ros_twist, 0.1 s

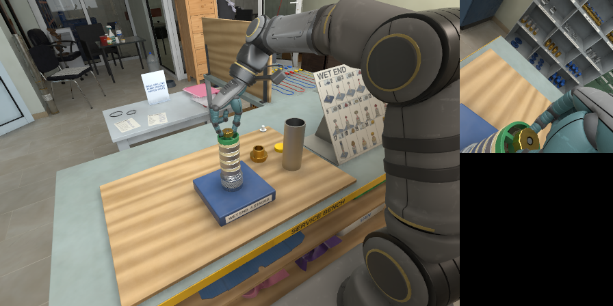R 461 68 998, -1 -1 -100, 14 99 -1, 10, tips 12 23 104, 13 55 105, 5 37 59. Base. Camera 7 295 1273, 74 -37 -56, -49 -87 -7

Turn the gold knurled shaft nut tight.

twist: {linear: {x: -0.004, y: -0.004, z: -0.002}, angular: {x: 0.01, y: 0.03, z: -2.02}}
gripper: {position: 0.000}
thumb: {thumb_x: 0.000, thumb_y: 0.000, thumb_z: 0.000}
index: {index_x: 0.000, index_y: 0.000, index_z: 0.000}
middle: {middle_x: 0.000, middle_y: 0.000, middle_z: 0.000}
cmd_vel: {linear: {x: 0.000, y: 0.000}, angular: {z: 0.00}}
